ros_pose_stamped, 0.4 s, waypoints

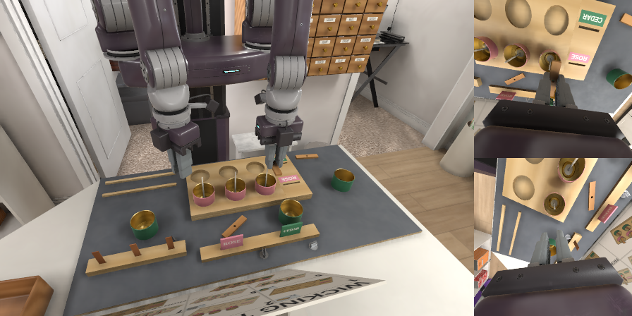R 366 -93 155, 0 0 -100, 82 58 0, 17. L 363 131 132, -1 0 -100, 1 100 0, 15. Base. Camera 796 -77 513, -76 20 -62, 24 97 1
right_pose: {position: {x: 0.3664, y: -0.0931, z: 0.1549}, orientation: {x: 0.460, y: 0.888, z: 0.001, w: 0.000}}
right_gripper: {position: 0.0166}
left_pose: {position: {x: 0.3626, y: 0.1312, z: 0.1324}, orientation: {x: -0.003, y: -1.000, z: -0.002, w: 0.004}}
left_gripper: {position: 0.0153}
base: {forward: 0.0000, left: 0.0000, turn_left: 0.000}

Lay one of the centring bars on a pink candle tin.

right_pose: {position: {x: 0.3659, y: -0.0936, z: 0.1550}, orientation: {x: 0.460, y: 0.888, z: 0.001, w: 0.000}}
left_pose: {position: {x: 0.3488, y: 0.1229, z: 0.1208}, orientation: {x: -0.003, y: -1.000, z: -0.002, w: 0.004}}
left_gripper: {position: 0.0000}
base: {forward: 0.0006, left: 0.0003, turn_left: -0.001}
